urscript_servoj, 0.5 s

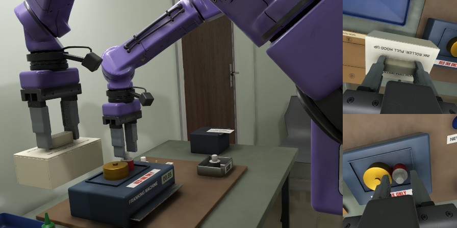R joints 130 -12 13 70 16 -69 39, 592 -81 933, 1 0 -100, 0 -100 0, 39. L joints 141 12 29 83 -5 -80 53, 559 151 1024, 0 0 -100, 3 -100 0, 55. Torso joints 712. Base. Camera 77 563 1154, 50 -85 -17, -87 -49 -7
servoj([2.2692, -0.2096, 0.2339, 1.2173, 0.2742, -1.2105, 0.6735]) # right
rq_move(148) # right
servoj([2.4612, 0.2054, 0.5026, 1.4441, -0.0947, -1.4020, 0.9237]) # left
rq_move(106) # left
set_torso([0.712])
set_base([0.000, 0.000, 0.0000])

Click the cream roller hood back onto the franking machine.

servoj([2.5004, -0.0385, 0.1825, 1.4990, 0.2275, -1.1768, 0.5436]) # right
servoj([2.3593, 0.0037, 0.5717, 1.2343, 0.0097, -1.4707, 1.0212]) # left
rq_move(133) # left
set_base([0.000, 0.000, 0.0001])
